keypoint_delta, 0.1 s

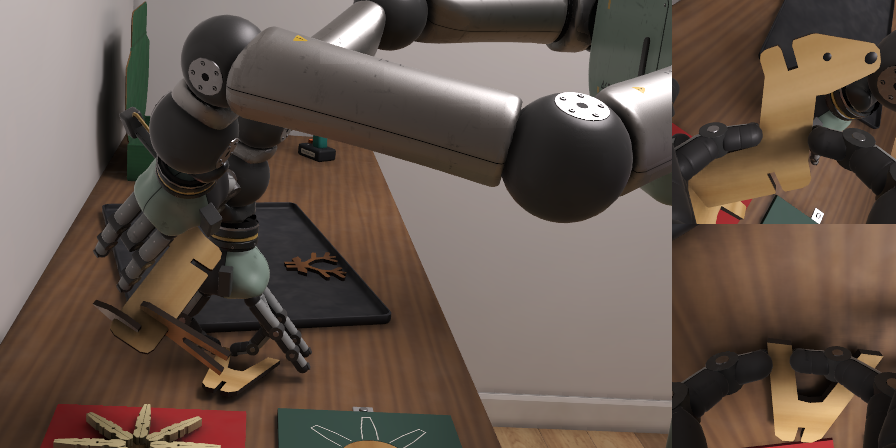R -92 540 1124, 0 100 0, 100 0 -5, 11, tips 0 -17 129, 23 96 135, 0 12 130, -23 97 134. L -143 344 1014, -15 65 75, 76 -41 51, 29, tips 0 25 130, 23 -79 145, 0 -22 131, -23 -79 145. Base. Camera 554, 3 30 95, 100 -8 0

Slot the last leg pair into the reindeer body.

R505483505507499496486500495t500506497i500500500m500491496r500498501 L476497525490505492512493508t500489495i500500500m500518490r500500500 B500500500
